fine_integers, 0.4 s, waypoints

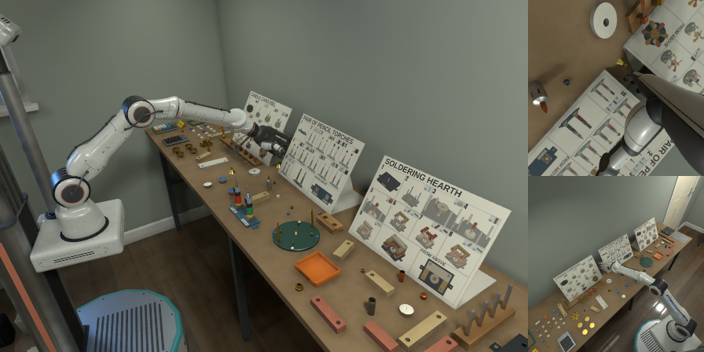R 932 118 112, 69 -61 -39, 38 76 -52, 136, tips 21 -53 149, 37 195 144, 6 213 149, -24 190 149, -54 175 121. Base. Camera 410 -1286 827, 24 85 -48, 95 -30 -7
93214,11844,11188,1267,20679,-8476,13630,2148,-5281,14883,3725,19513,14424,634,21300,14882,-2383,19032,14896,-5422,17498,12077,0,0,0

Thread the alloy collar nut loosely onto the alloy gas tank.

97413,13482,10982,1325,20592,-8445,13630,2079,-5294,14846,3719,19496,14427,634,21250,14935,-2378,19034,14891,-5444,17525,12052,-2,10,0
